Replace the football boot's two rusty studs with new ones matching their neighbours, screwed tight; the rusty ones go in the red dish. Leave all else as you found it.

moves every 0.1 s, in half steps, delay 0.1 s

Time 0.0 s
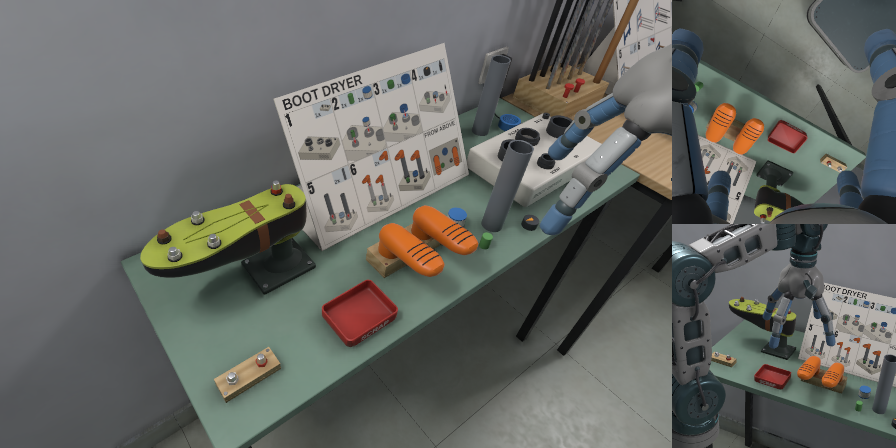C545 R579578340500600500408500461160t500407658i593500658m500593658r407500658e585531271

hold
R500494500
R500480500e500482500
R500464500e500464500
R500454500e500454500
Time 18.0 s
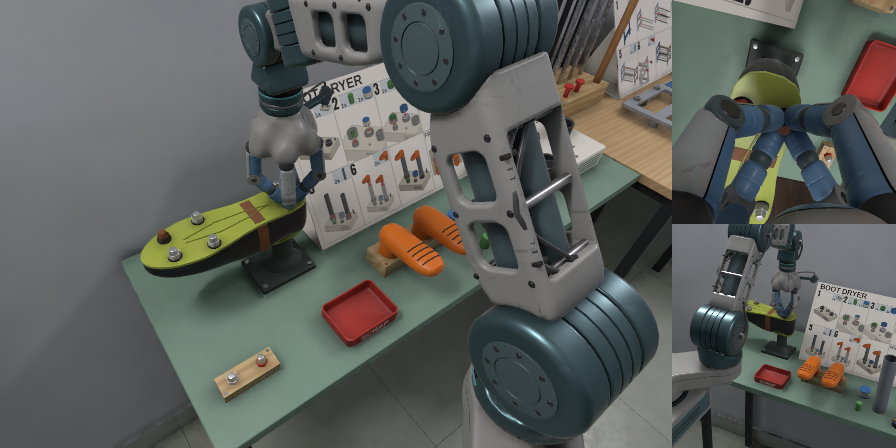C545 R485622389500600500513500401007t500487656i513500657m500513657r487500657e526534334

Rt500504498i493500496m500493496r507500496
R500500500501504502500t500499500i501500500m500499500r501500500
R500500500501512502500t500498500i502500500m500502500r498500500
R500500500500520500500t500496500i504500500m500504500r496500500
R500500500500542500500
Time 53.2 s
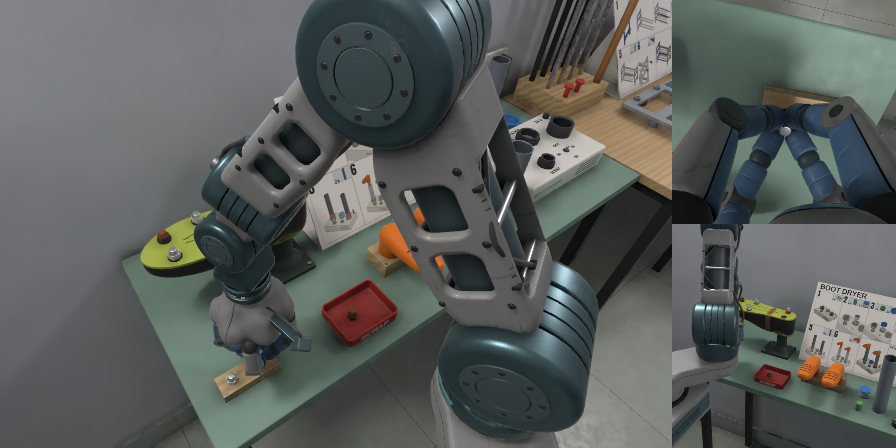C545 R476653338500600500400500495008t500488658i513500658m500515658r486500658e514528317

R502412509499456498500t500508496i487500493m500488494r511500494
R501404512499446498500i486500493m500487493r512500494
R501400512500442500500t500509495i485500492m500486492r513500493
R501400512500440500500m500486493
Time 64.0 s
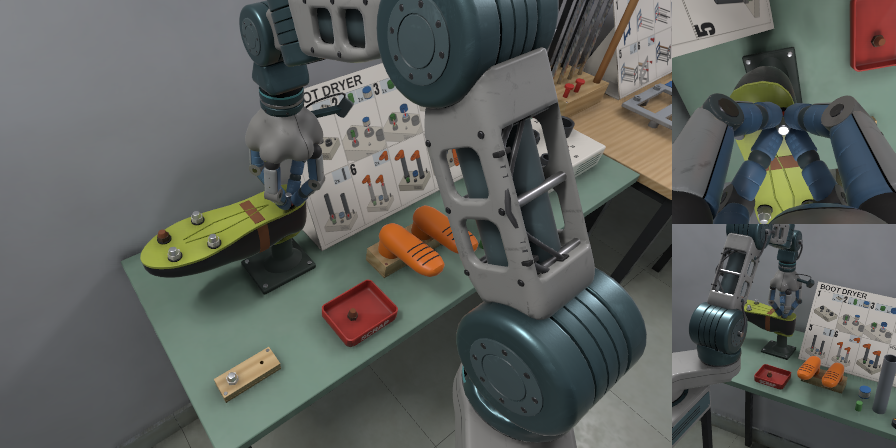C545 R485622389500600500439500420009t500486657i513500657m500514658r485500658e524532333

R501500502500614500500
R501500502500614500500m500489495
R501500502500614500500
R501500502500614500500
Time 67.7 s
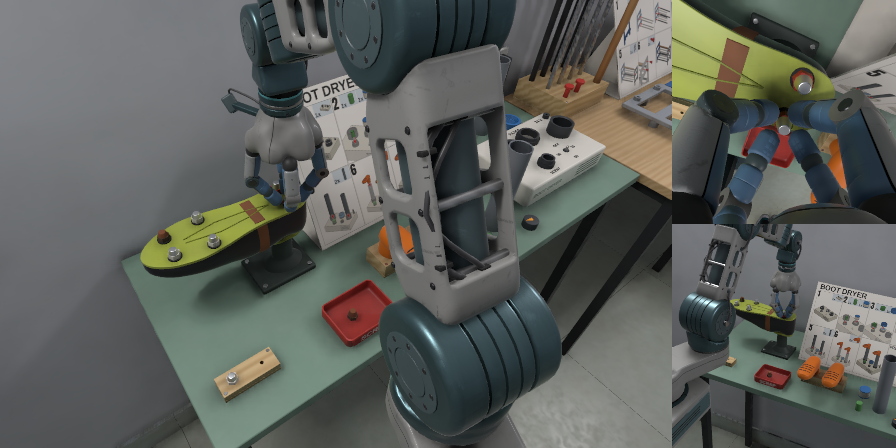C545 R485622389500600500591500542020t500481658i518500657m500520657r481500658e516528330

R500500500498386501500
R501500502500386500500i501500500
R500500500500386500500
R499500498500386500500
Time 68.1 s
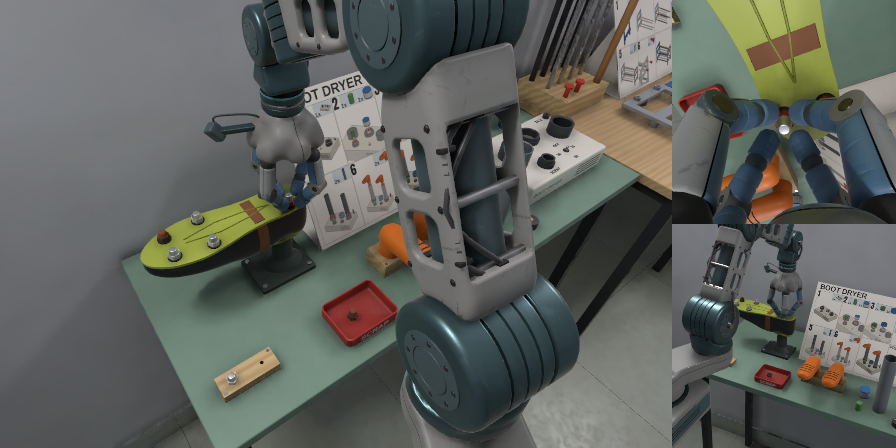C545 R485622389500600500519500598020t500481658i519500657m500520657r481500658e518529331

R500500500500386500500
R500498500500386500500
R500500500500386500500
R500500500500386500500
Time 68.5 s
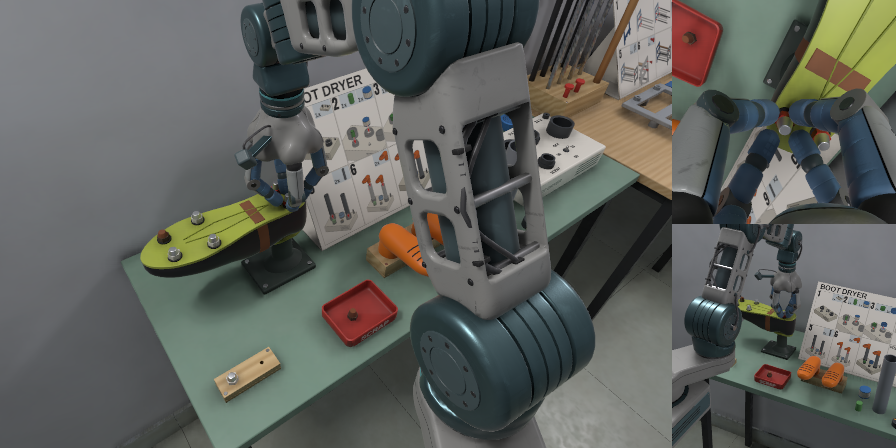C545 R485622389500600500440500580020t500481658i520500657m500520657r481500658e520530332

R500500500500386500500
R500500500500386500500
R500500500500386500500e513508508
R500500500500386500500
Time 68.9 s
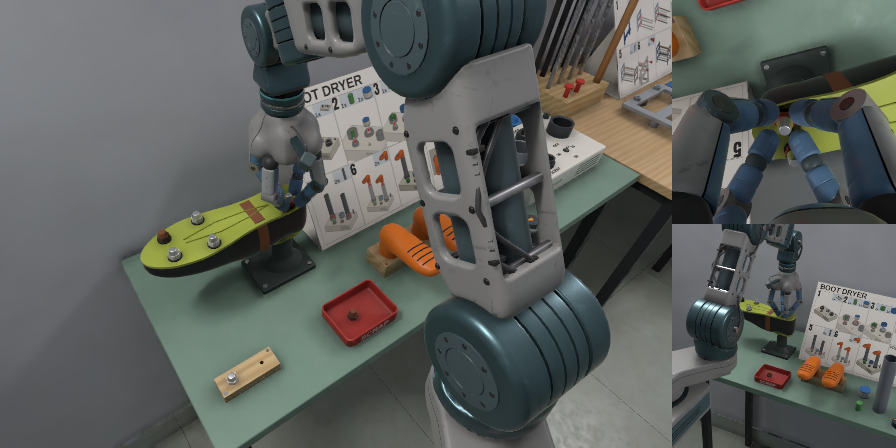C545 R485622389500600500402500519020t500481658i520500657m500520657r481500658e523531333

R500500500500388500500
R498500501500388500500
R500500500500386500500
R502500499500386500500
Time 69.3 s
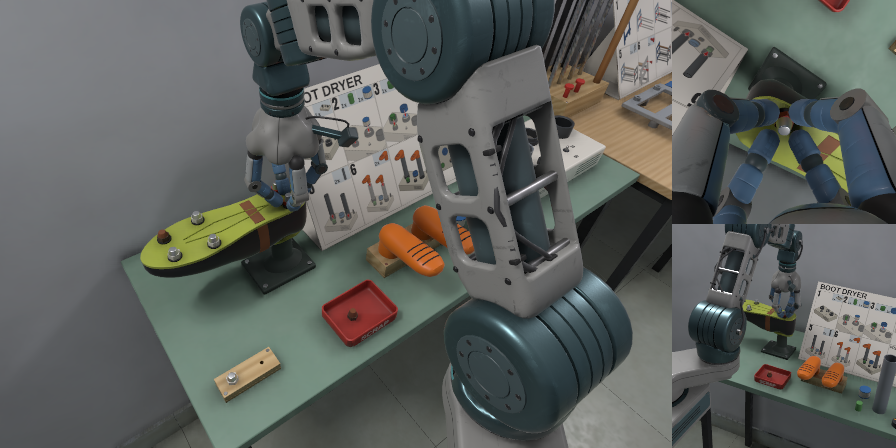C545 R485622389500600500426500432020t500481658i520500657m500520657r481500658e524532334

R500500500500386500500
R500500500500386500500
R500500500500386500500
R500498500501410502500
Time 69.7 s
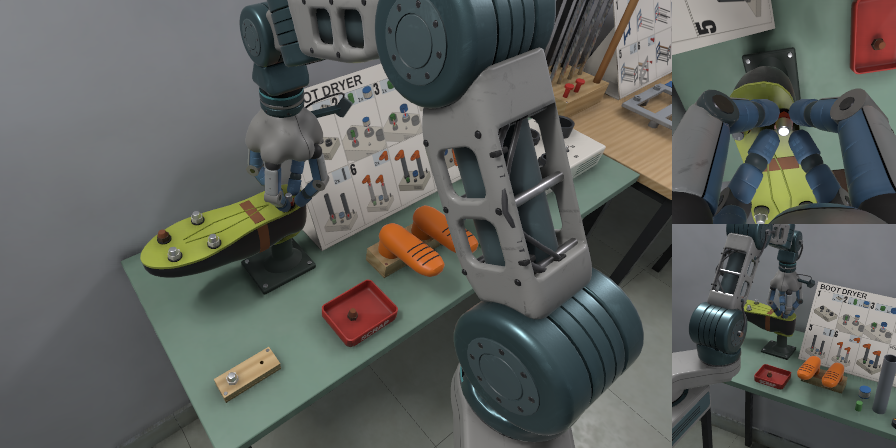C545 R485622389500600499501499400020t500481658i520500657m500520657r481500658e525533334

R500500500501456502500
R500500500500488500500
hold
hold
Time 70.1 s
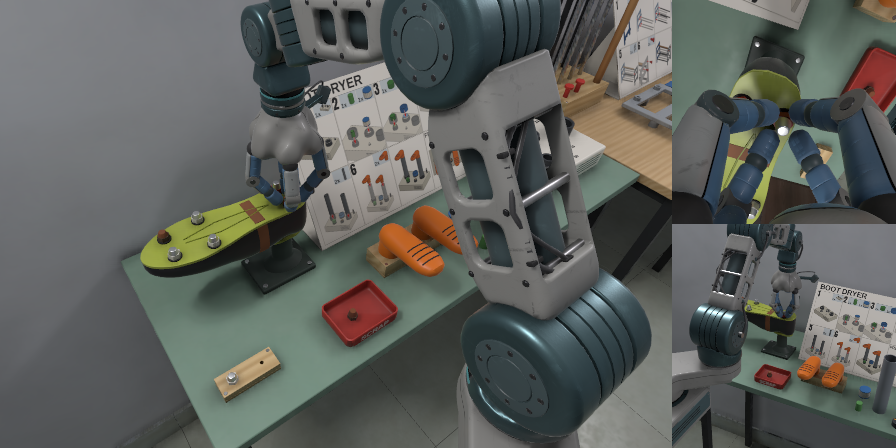C545 R485622389500600500521500402020t500481658i520500657m500520657r481500658e525533334

R500500500500504500500t500505499i496500500m500496500r506500499
R499500498500508500500t500505499
R499500498500516500500t500505500i496500500m500495500
R500500500500528500500t500504500i496500500m500495500r499500500
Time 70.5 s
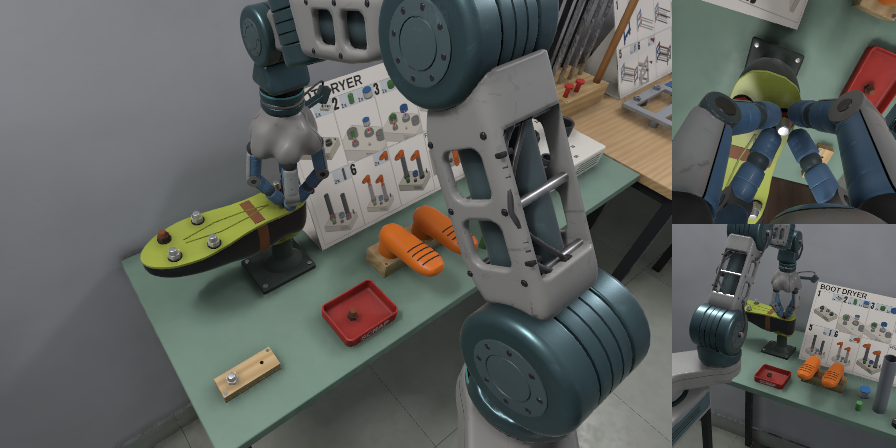C545 R485622389500600500515500401012t500485657i516500657m500516657r485500657e525533334

R500500500500560500500t500499500i496500500m500495500r499500500
R500500500500594500500i495500500m500500499
R500502500500610500500t500504498i497500498m500496497r505500498e499498498
R500502500500614500500t500508497i491500495m500490495r511500496
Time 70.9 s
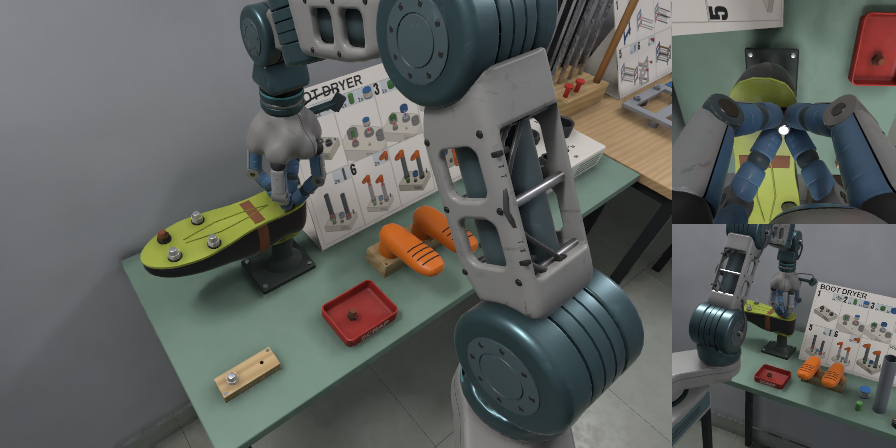C545 R485622389500600500466500406012t500484657i514500658m500515658r484500657e525532334

R500500500500614500500t500511495i486500491m500484492r515500492
R500500500500614500500t500510495m500484492r515500492
R500500500500614500500
R500500500499614498500
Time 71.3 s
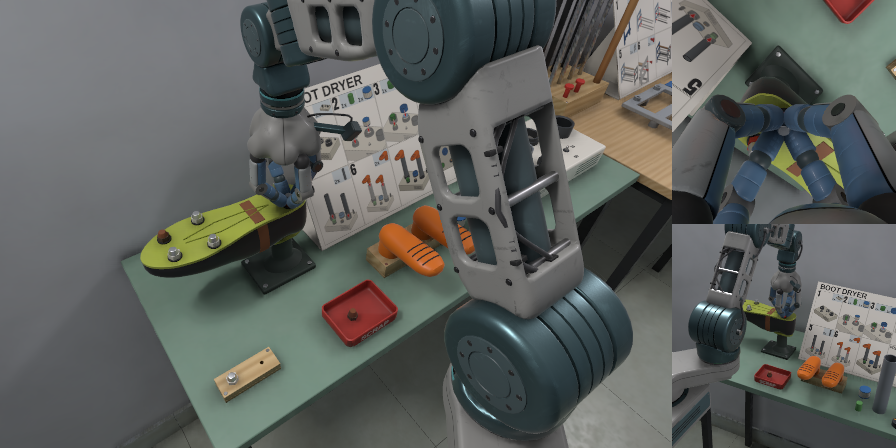C545 R485622389500600500408500462007t500487657i513500657m500514657r486500657e523531333

R500500500499614498500
R500500500500614500500e497498500
R500500500500614500500
R500500500500614500500
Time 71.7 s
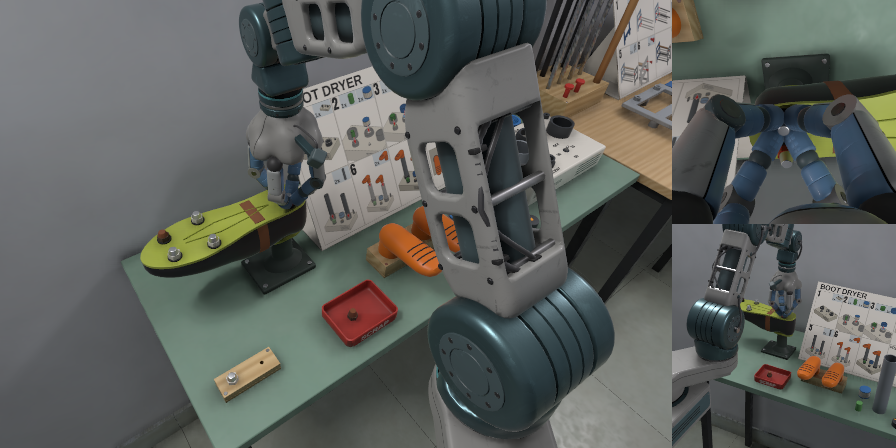C545 R485622389500600500414500552007t500487657i513500657m500514657r486500657e522530333

R500500500500614500500
R500500500500614500500
R501500502500614500500
R501500502500614500500
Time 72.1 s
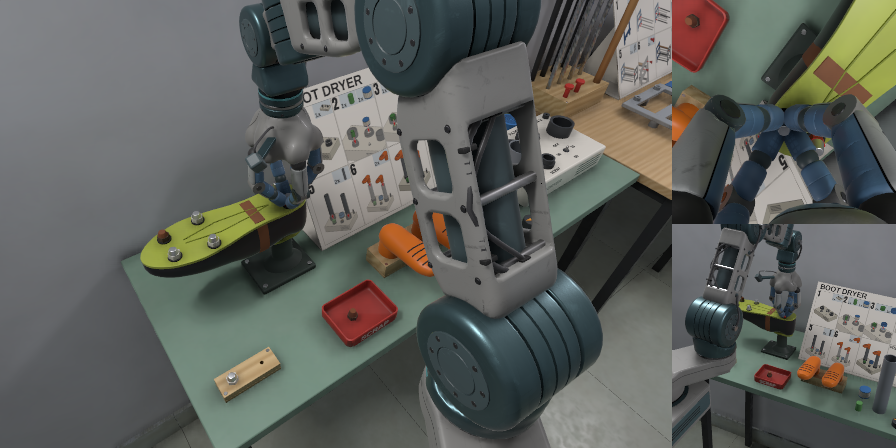C545 R485622389500600500471500596007t500487657i513500657m500513657r486500657e519529332

R500500500500614500500
R500500500500614500500
R500500500500614500500i488501493m501485492r514501492
R502500499500614500500e496498495
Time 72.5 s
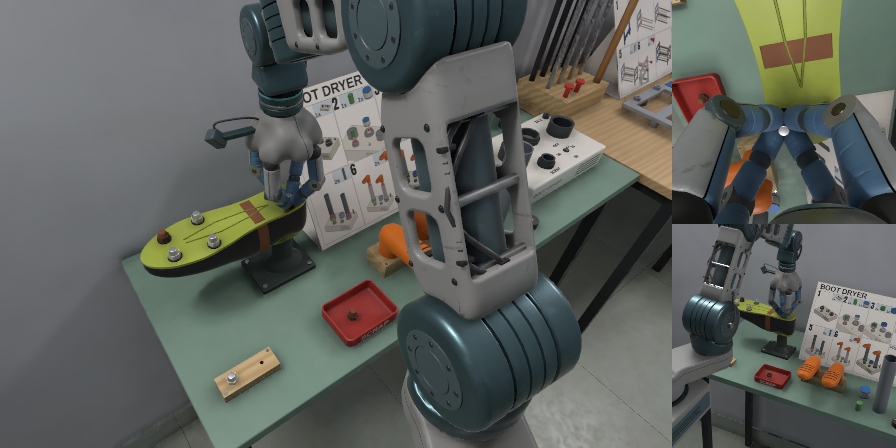C545 R485622389500600500560500580007t500487657i513500657m500513657r486500657e517528331

R502500499500614500500
R502498499500614500500
R500498500502614499500
R500500500502614499500
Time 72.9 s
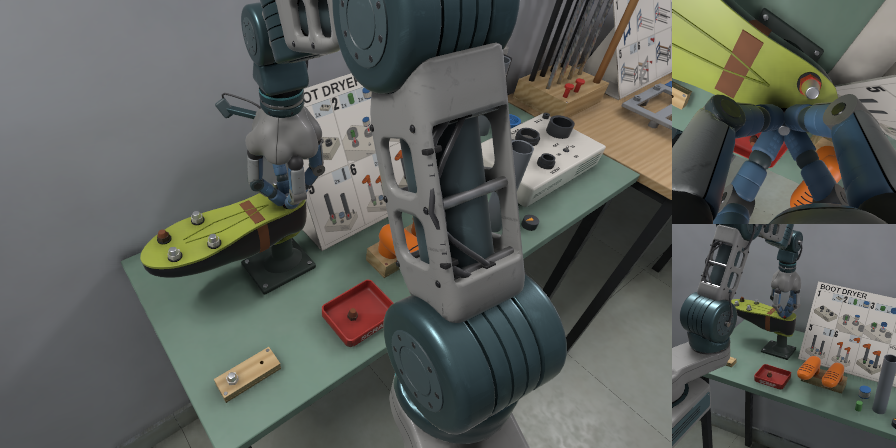C545 R485622389500600500600500509007t500487657i513500657m500513657r487500657e515528330

R502498499500614500500i488501493m501485491r514501492
R502498499500608500500i488501493m501485491r514501492
R502498499500568500500i488501494m501485492r514501493
R500498500500526500500i488501494m502485492r514501492
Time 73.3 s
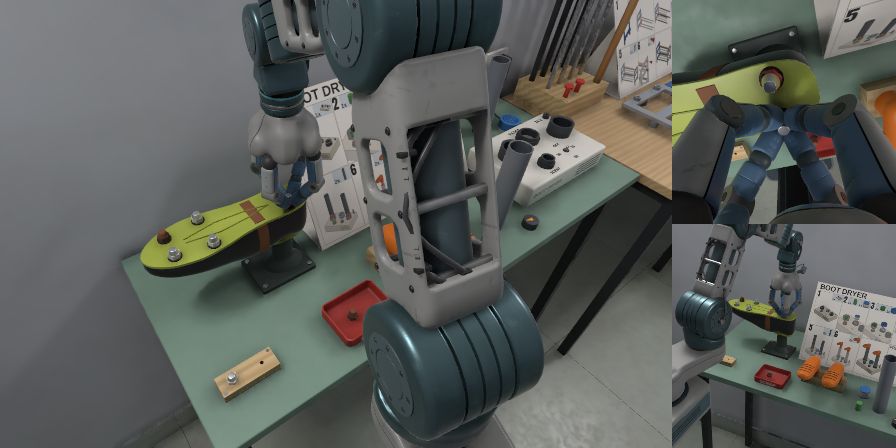C545 R485622389500600500582500442007t500487657i513500657m500513657r487500657e512528329

Rt500510495i488501494m502485492r514501492
Rt500509496i490501495m502487493r512501494
Rt500507497i493501496m502489494r509501495
Ri492501496m502489494r509501495
Ri492501496m502489494r510501495
Ri492501496m502489494r510501495
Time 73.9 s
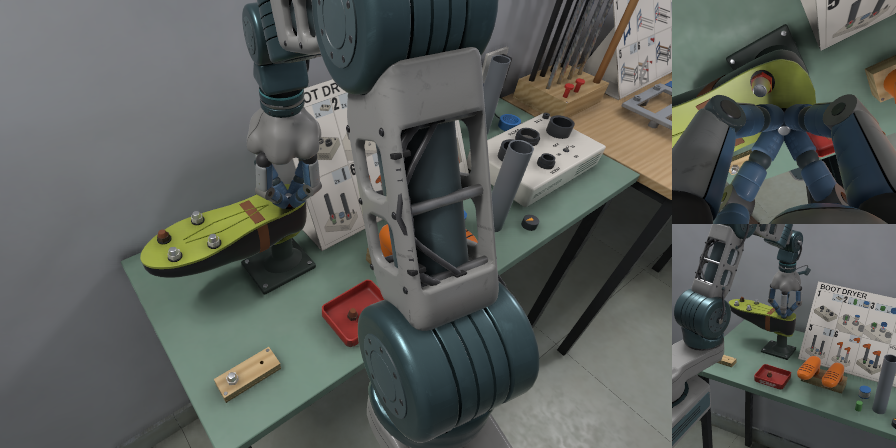C545 R485622389500600500581500441008t500487657i513500657m500514657r486500657e512528329

R499498498i492501496m502489494r510501495
Ri492501496m502489494r510501495
Ri492501496m502489494r510501495
Ri492501496m502489494r510501495
Ri492501496m502488494r509501495
R502498499500498500500t500504498i496501498m501494497r505501497
R502498499500494500500t500499500i499500500m500500499r501500500
R499498498500490500500t500498500i502500500m500502500r498500500
R499498498500482500500t500496500i504500500m500504500r496500500
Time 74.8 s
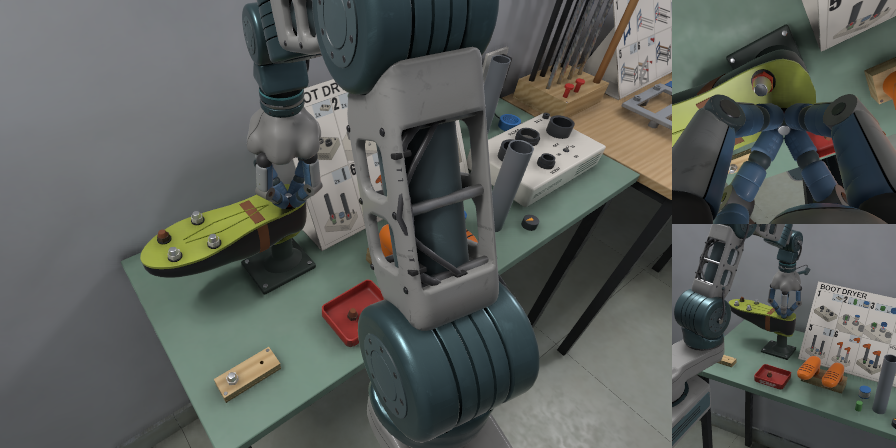C545 R485622389500600500583500444011t500485657i515500658m500515657r485500657e512528329

R500500500500458500500m500504500
R500500500500422500500
R500500500500396500500t500498500i502500500e518502507
R503500500500388500500r499500500
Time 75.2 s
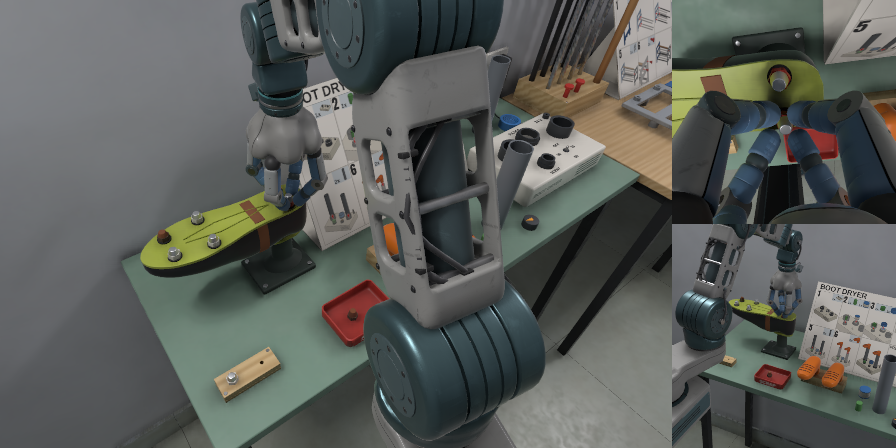C545 R484622389500600500600500492018t500482657i518500657m500519657r482500657e514528329

R503500500500386500500
R500500500500386500500t500499500i501500500
R497500500500386500500
R501500502500386500500
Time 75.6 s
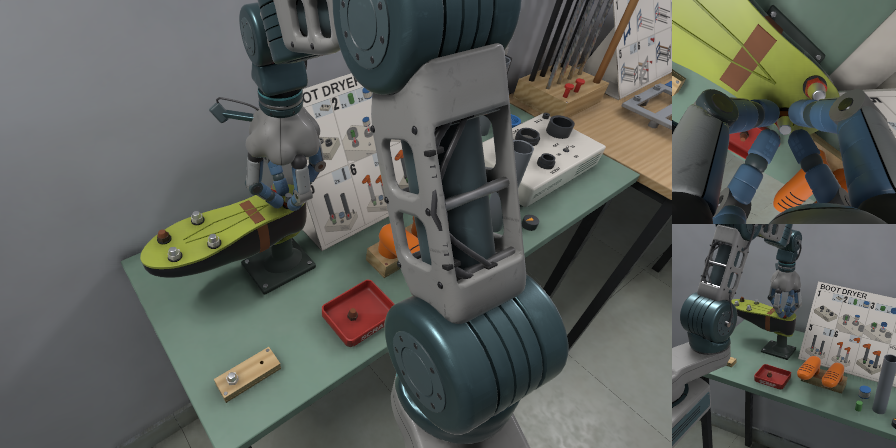C545 R485622389500600500573500568019t500481657i519500657m500519657r481500657e517528330

R501500502500386500500
R500500500498386501500
R500500500498386501500
R500500500500386500500
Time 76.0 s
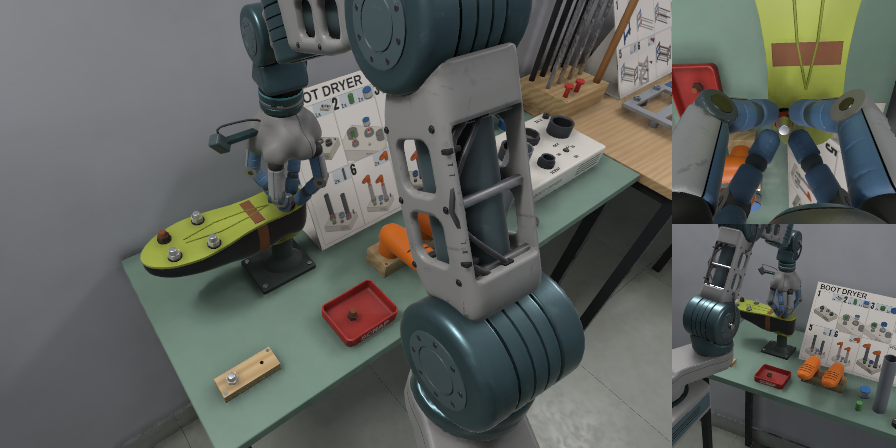C545 R485622389500600500498500600019t500481657i519500657m500519657r481500657e519529331

R500498500500386500500
R499500498500386500500
R500500500500386500500
R500500500500386500500e515508506
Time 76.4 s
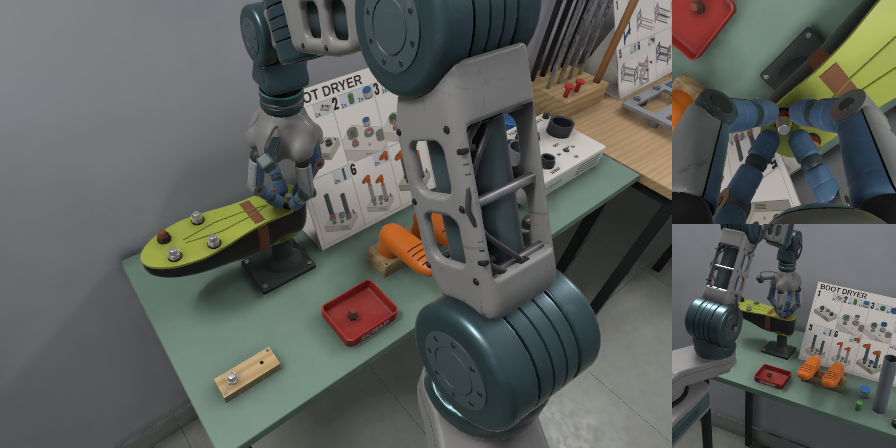C545 R485622389500600500418500557019t500481657i519500657m500519657r481500657e521530332

R500500500500386500500
R502500499500386500500
R500500500500386500500
R500500500500386500500
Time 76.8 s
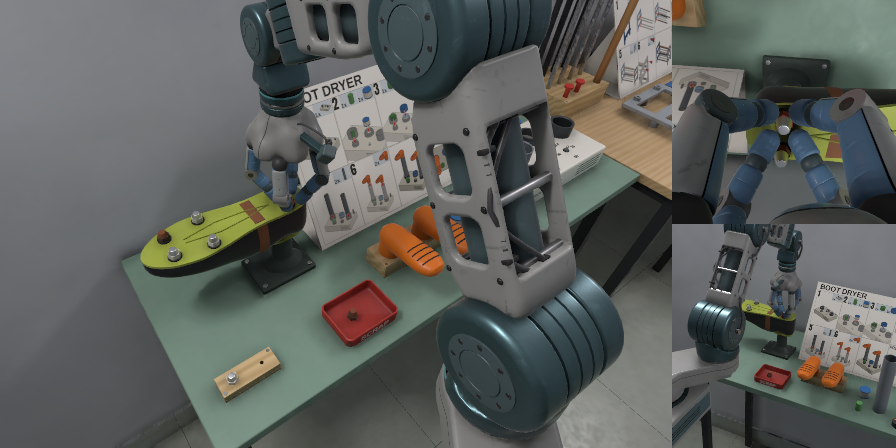C545 R485622389500600500401500488019t500481657i519500657m500519657r481500657e523531333

R501500502500386500500
R500500500500386500500
R499500498500386500500
R500500500500386500500
